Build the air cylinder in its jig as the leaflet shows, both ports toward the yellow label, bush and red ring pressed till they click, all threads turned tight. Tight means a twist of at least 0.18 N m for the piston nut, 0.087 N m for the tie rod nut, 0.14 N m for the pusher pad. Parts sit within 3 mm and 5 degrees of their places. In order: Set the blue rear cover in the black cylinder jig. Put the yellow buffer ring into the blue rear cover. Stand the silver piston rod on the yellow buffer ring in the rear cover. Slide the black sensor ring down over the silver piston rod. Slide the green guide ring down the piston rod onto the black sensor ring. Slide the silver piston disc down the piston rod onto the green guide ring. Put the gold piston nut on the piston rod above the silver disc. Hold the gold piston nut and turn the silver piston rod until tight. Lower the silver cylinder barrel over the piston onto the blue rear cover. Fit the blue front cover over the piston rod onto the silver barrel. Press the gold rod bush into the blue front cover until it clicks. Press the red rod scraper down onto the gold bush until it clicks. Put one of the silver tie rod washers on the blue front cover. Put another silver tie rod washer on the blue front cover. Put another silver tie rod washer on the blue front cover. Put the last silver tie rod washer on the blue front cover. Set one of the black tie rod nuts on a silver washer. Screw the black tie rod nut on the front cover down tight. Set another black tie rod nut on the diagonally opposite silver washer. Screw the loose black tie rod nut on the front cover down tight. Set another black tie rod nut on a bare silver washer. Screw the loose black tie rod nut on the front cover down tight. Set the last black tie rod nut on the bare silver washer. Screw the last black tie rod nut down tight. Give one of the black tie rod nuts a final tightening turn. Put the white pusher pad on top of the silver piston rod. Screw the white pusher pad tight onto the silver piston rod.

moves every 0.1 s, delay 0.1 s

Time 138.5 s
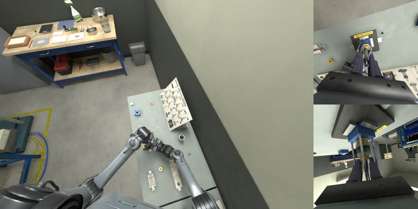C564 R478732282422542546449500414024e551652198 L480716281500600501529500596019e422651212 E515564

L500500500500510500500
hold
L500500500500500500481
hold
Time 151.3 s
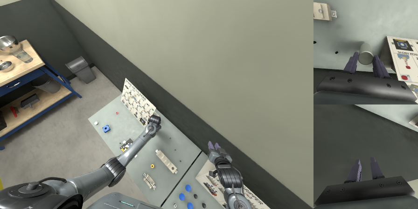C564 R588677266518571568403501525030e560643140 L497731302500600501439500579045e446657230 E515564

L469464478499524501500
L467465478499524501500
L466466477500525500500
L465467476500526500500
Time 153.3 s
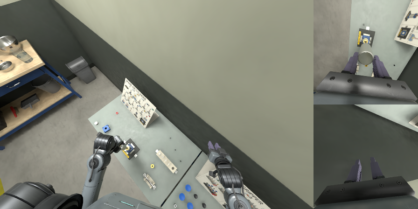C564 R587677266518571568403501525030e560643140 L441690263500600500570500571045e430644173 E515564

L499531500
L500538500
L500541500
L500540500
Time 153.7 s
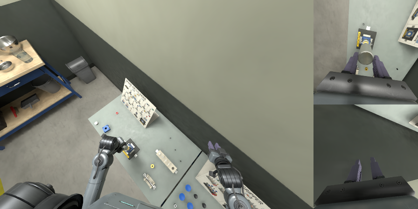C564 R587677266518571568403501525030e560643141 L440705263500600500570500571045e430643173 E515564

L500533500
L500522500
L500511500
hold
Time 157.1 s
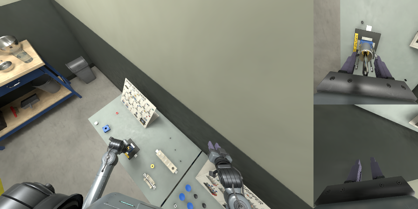C564 R587677266518571568403501525030e560643140 L441729263500600500570500571054e426646178 E515564

L500481500
hold
L499500500500500500529
L494494504500497500500
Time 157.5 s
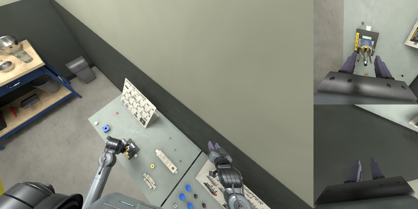C564 R587677266518571568403501525030e560643140 L441721263500600500570500571054e427645176 E515564

L488487509500492500500
L478484518500485500500e522507511
L467484525500478500500
L461486528500475500500
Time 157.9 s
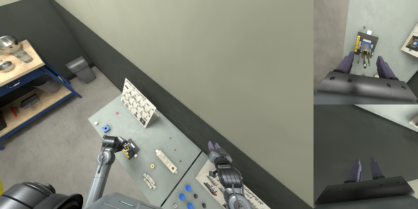C564 R588677266518571568403501525030e560642140 L435717267500600500561500579075e434646178 E515564

L458488530499473501500
L458490531499473501500
L457491532500473501500
L457492530500472500500
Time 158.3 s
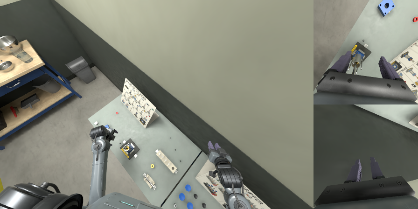C564 R587677266518571568403501525030e560643140 L417711280500600500525500597083e439653193 E515564

L457493530500472500500
L457494531500473501500
L458495531500473501500
L459497530500473501500
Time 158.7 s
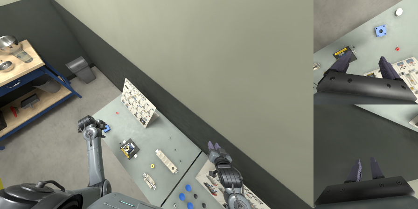C564 R588677266518571568403501525030e560643140 L398708293500600500483500599083e434658211 E515564

L461500529500474501500
L469504522500480500500
L479507514500487500500
L490506507500494501500
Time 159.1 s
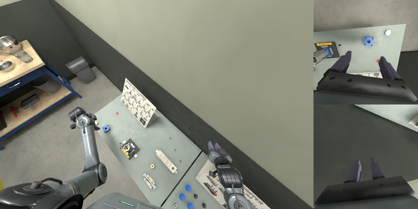C564 R587677266518571568403500525030e560643140 L382708305501600500448501585083e426657228 E515564

L497502502501498501500
hold
hold
hold
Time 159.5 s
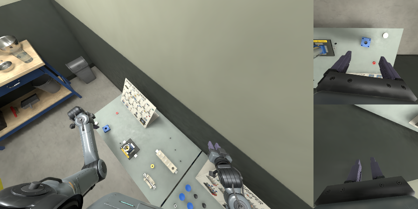C564 R588677266518571568403501525030e560643140 L379710307500600500443500582083e425657230 E515564

R500503500 L500503500
R500508500e500508500 L500508500e499508501
R500514500e501516500 L501514500e498515501
R500518500e500520500 L501519500e499520500
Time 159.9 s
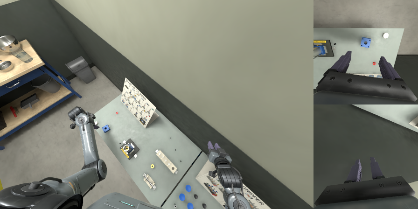C564 R587679266518571568403500525030e560643140 L379712307500600500443500582083e425657231 E515564

R500523500e499520500 L500523500e501520501
R500525500e498520500 L500525500e502520501
R500522500e499520500 L500522500e501520501
R500520500e500520500 L500520500e500520500
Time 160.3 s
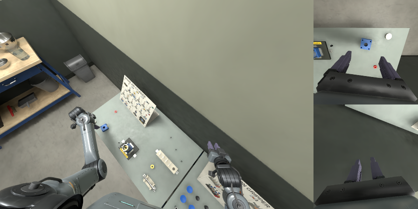C564 R585674266519571568403501526030e556637141 L377707309500600500444500583083e423651232 E515564

R500520500e500520500 L499520500e500520500
R500520500e500520500 L500520500e500520500
R500520500e500520500 L500520500e500520500
R500519500e500520500 L500519500e500520500
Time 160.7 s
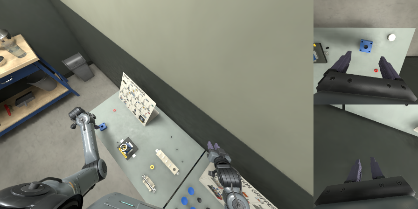C564 R588672268517571568403501524030e561635143 L379705307500600500442500581083e426649232 E515564

R500518500e500520500 L500519500e500520500
R500520500e500520500 L500520500e500520500
R500521500e500520500 L500520500e500520500
R499519500e500520500 L500519500e500520500
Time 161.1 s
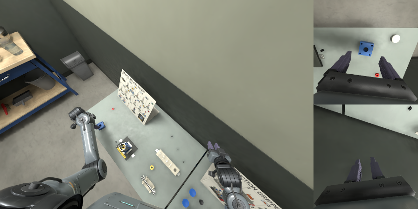C563 R587671269518571568403501525030e559634144 L378704310500600500443500582083e424648234 E515564

R499519500e500520500 L500519500e500520500
R500518500e501520500 L500518500e499520500
R500515500e503520500 L500515500e498520499
R500508500e503514500 L500509500e498514499
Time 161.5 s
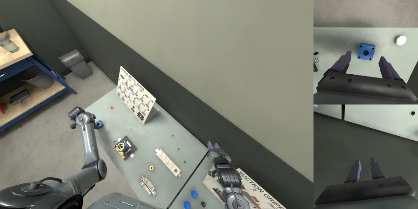C564 R586674263519571568404501526030e556638138 L378707306500600500444500583083e423652230 E515564

Re501505500 Le499505500
hold
hold
hold
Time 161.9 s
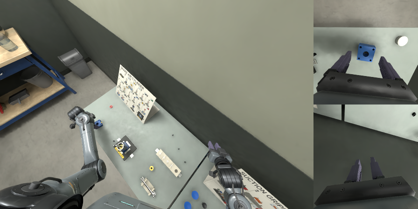C564 R588672267519571568403501526030e560637142 L380705310500600500444500583083e425652233 E515564

L500500500
L500502500
L500507501499501500500
L500513501
L500519501
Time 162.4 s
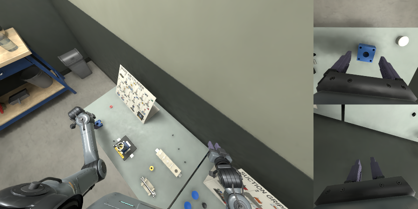C564 R588672267519571568403501526030e560637142 L381706310500600500444500583083e425652234 E515564

L500520500
L500516500
L500510500
L500505500
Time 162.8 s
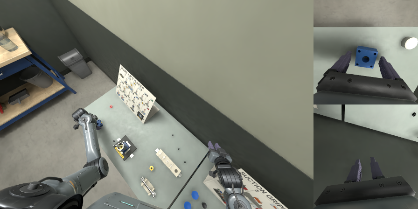C564 R588672267519571568403501526030e560637142 L380714310500600499444501583083e428652236 E515564

hold
hold
L500500500500500500463
hold
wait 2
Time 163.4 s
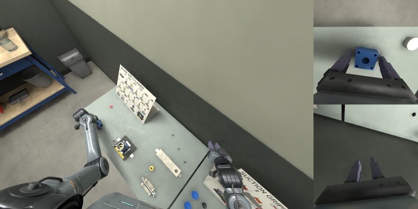C564 R588672267519571568403501526030e560637142 L381715310500600499444501583083e428652236 E515564

hold
hold
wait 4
R500499500 L500498500
R500495500e500495500 L500494500e501495499
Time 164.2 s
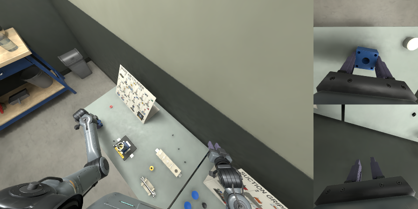C564 R588672267519571568403501526030e560637142 L381715310500600499444501583055e428652236 E515564

R500488500e500487500 L500487500e501487500
R500481500e500481500 L499480500e501481500
R500476500e502480500 L500474501e500480499
R500476500e502480501 L500475500e499480499
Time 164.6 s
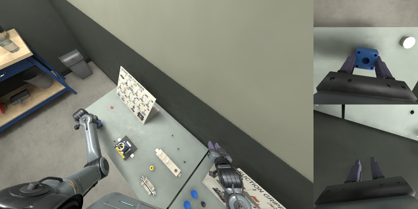C564 R586671263519571568404501526030e557636138 L378714307500600499445501583055e425651232 E515564

R500477500e501480501 L500477500e500480499
R500479501e500480500 L500479500e501480500
R500481501e500480500 L499480500e501480501
R500480500e500480500 L500480501e501480501
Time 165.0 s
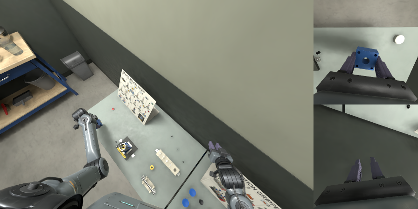C563 R586666269518571568403501525030e560633144 L378709310500600499443501582055e426647236 E515564

R500479500e500480500 L500479500e501480500
R500481500e500479500 L500480500e501480500
R500481500e500479500 L500480500e501480500
R500482500e498480500 L500482500e501480501
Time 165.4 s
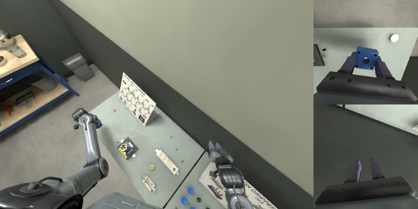C564 R588667268517571568403501524030e562634143 L379710307500600499443501582055e427648233 E515564

R500487500e496481500 L500487500e502481502
Re498489499 L500494500
hold
hold
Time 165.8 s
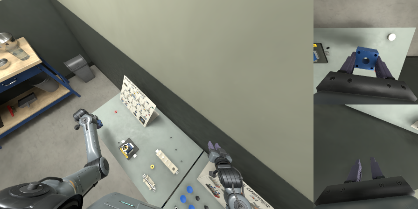C564 R585672266519571568403500526030e557637141 L377715309500600499444501583055e425651235 E515564

hold
hold
L503491499501495499500
L507484496503489498500
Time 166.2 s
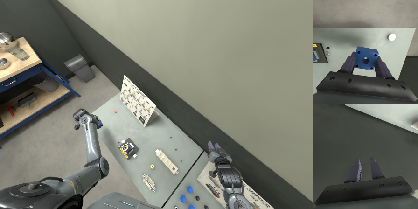C564 R585672266519571568403501526030e557637141 L377715309500600499443501582055e425651234 E515564

L513482492504482496500
L518483489505475495500
L520483488505470496500
L520484487504468497500
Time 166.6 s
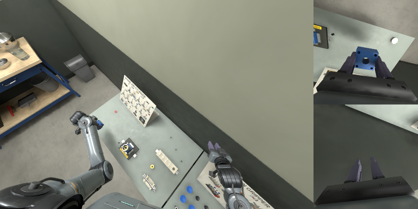C564 R585672266519571568403501526030e557637141 L384707305505600508420499560055e431652230 E515564

L519486486503468498500
L519488486501469499500
L520489486501469499500
L519489486501468499500
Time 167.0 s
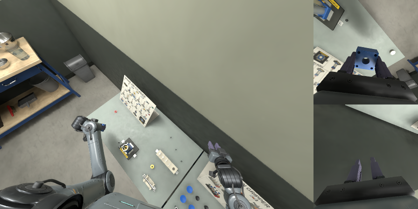C564 R585672266519571568403501526030e557637141 L392701299501599513401499516055e435652219 E515564

L519489486501468500500e475497472
L518490486501468500500e465495473
R499500500 L518490486502468500500e460492477
L519491486502468500500
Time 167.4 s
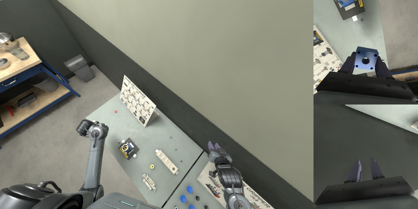C564 R585672266519571568403501526030e557637141 L401696292494599515406499466055e425651206 E515564

L519491485502469501500
L518491485502469501500
L518492485501469500500
L519493486500469500500
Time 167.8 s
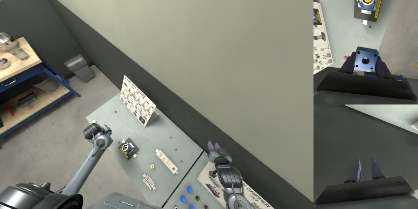C564 R585672266518571568403501526030e557637141 L409693286486598513432500426055e399643202 E515564

L518493485500468500500e456477524
L518492485500468499500e472483520
L521493484499468498500e482489520
L521494485499468497500e489494518
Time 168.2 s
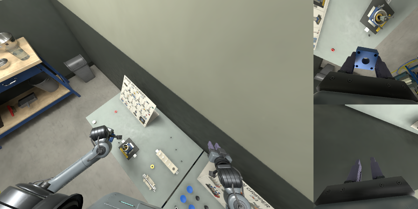C564 R585672266519571568403501526030e557637141 L418690278482598505475500403055e379633211 E515564

L521495486500468496500
L521496485500468495500e504503500
L521497486501469494500e510507488
L522498486502469494500e511507485
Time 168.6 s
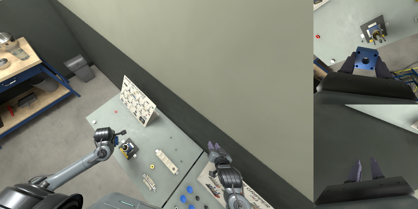C564 R585672266519571568403501526030e557637141 L427688271488599497523500403055e377632216 E515564

L522500487503469493500e513507481
L520502488504471494500e516507475
L515507490503478496500e514506479
L510509493502486498500
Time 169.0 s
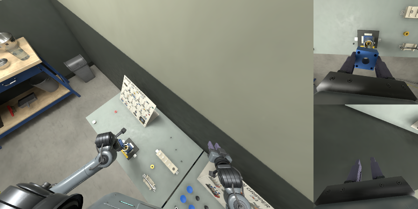C564 R585672266519571568403501526030e557637141 L436689265499600498563500422055e383636207 E515564

L505506497501492499500
L501502499
hold
hold
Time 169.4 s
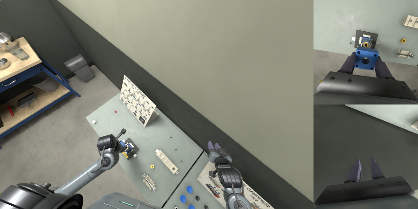C564 R585672266519571568403501526030e557637141 L438691264500600500571500429055e386637203 E515564

L500507500e510504490
L500515500e523507480
L501522499e532510477
L500525501
